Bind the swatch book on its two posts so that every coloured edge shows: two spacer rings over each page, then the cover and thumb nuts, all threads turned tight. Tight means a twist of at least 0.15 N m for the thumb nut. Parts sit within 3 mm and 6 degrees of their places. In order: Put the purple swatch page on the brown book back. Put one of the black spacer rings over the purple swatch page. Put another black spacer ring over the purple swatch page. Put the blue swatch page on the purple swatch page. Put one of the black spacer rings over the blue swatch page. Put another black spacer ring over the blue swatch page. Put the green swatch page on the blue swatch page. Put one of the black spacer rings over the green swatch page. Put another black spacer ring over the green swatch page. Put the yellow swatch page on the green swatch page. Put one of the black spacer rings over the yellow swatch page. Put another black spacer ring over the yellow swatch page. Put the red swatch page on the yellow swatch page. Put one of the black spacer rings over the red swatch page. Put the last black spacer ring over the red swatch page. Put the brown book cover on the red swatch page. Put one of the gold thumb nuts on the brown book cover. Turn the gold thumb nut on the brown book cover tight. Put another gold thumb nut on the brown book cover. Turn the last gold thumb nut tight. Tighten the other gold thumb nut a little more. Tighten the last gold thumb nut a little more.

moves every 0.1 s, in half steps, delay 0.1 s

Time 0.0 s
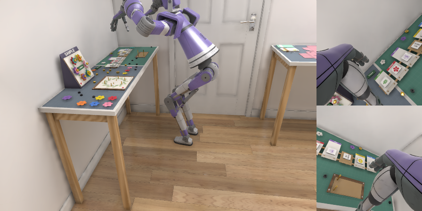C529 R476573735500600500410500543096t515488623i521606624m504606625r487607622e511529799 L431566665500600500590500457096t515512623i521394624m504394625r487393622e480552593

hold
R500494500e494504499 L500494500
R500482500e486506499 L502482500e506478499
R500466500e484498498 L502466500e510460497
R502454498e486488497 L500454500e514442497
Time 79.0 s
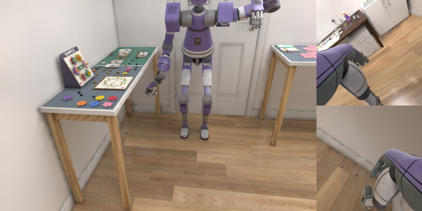C529 R475715690500600500402500518012t518528606i517566608m507544574r490540566e517619743 L639559593500600501519499598096t515512623i521394624m504394625r487393622e696537664

R500538500e500536498 L500538500e501548494
R500540500e500538496 L500540500e501550492
R500542500e498538496 L500540500e501552490
R500544500e498540496 L500544500e501556488
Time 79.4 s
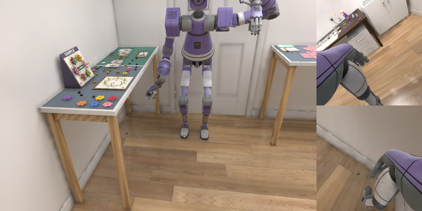C529 R475724691500600500402500519012t518528606i517566608m507544574r490540566e517627742 L639567593500600501519499598096t515512623i521394624m504394625r487393622e696547662

R500544500e499540494 L500544500e501558488
R500542500e500538496 L500542500e501554488
R500542500e501538494 L500544500e499556486
R500538500e500538496 L500542500e499554488
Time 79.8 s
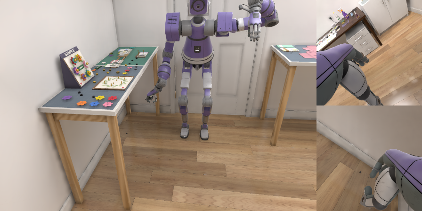C529 R475733691500600500402500518012t518528606i517566608m507544574r490540566e517635741 L639576593500600501518499598096t515512623i521394624m504394625r487393622e696560660

R500540500e498538496 L500542498e499558486
R500542500e498540496 L500542500e500558484
R500546500e499542494 L500546500e498566480
R500544498e501540494 L500544500e498562482
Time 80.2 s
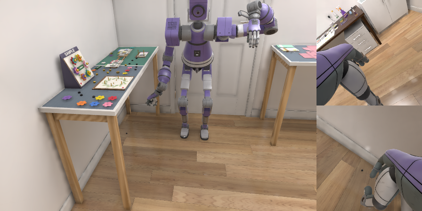C529 R475741691500600500402500518012t518528606i517566608m507544574r490540566e517643740 L639584593500600501519499598096t515512623i521394624m504394625r487393622e696572656

R500542500502500500500e501540494 L500542498e498560482
R500542500e498540496 L500542500e498558482
R500544500e498540496 L500544500e496562479
R500546500e498540498 L500546500e496564479
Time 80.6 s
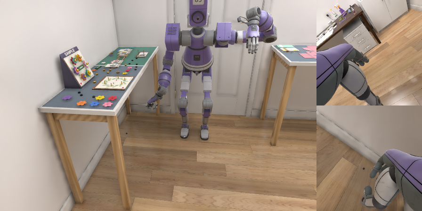C529 R475751690500600501402500518012t518528606i517566608m507544574r490540566e517651739 L639594593500600501518499598096t515512623i521394624m504394625r487393622e696585652

R500544500e500540496 L500548500e496564479
R500542500e500538496 L500544500e496560481
R500542498e500538496 L500540500e496554481
R500544498e500540496 L500542500e496556481
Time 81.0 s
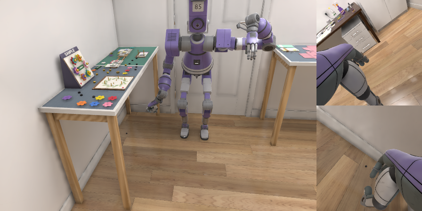C529 R475760691500600501402500518012t518528606i517566608m507544574r490540566e517660738 L639604593500600501519499598096t515512623i521394624m504394625r487393622e695599648

R500540500e500538498 L500542500e496552483
R500540500e500538498 L500542500e498552484
R500544500e498538498 L500544500e496554483
R500544500e498540496 L500542500e498552484
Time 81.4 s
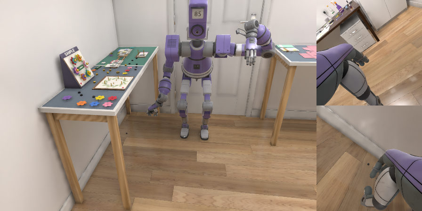C529 R475769690500600501402500518012t518528606i517566608m507544574r490540566e517668737 L639613593500600501518499598096t515512623i521394624m504394625r487393622e694611644

R498542498e500538496 L500542500e498552484
R500542498e500538496 L500540500e497550486
R500544498498500500500e500538496 L500544500e496554483
R500542500e500536496 L502540502e497550486
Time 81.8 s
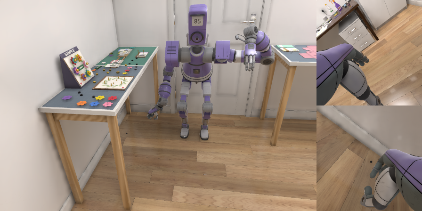C529 R475778690500600501402500518012t518528606i517566608m507544574r490540566e517676736 L639621593500600501519499598096t515512623i521394624m504394625r487393622e693622641

R500542500e501536494 L500542502e497550486
R498538498e499536494 L500538502e497546488
R498540498e499536494 L500540500e497548486
R500540500e499534494 L500538500498500500500e497548488
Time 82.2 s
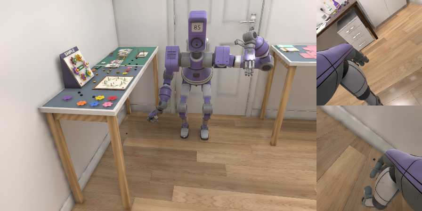C529 R474787690500600500402500518012t518528606i517566608m507544574r490540566e517684735 L639630593500600501518499598096t515512623i521394624m504394625r487393622e693633638

R500534500e500530496 L500534502e499540492
R500528500e500526498 L502528502e500530496
R500522498e500520498 L500522500e500522496
R500514500e500512498 L500514500e498514496
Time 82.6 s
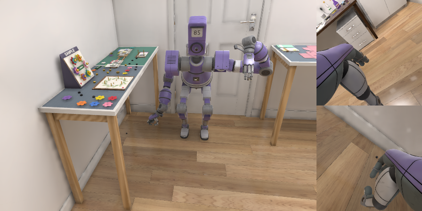C529 R474794690500600500402500518012t518528606i517566608m507544574r490540566e516691734 L639637593500600500518500598096t515512623i521394624m504394625r487393622e692642636

R500510500 L500508502e500512498
hold
hold
R500500500
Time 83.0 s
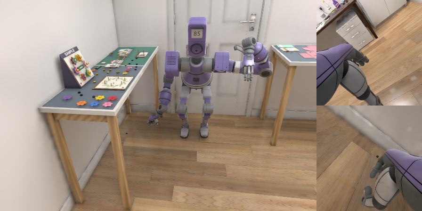C529 R474795690500600500402500518012t518528606i517566608m507544574r490540566e517692734 L639638594500600500518500598096t515512623i521394624m504394625r487393622e692644635

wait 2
B499498500
B497492500
B494485500
B492478500
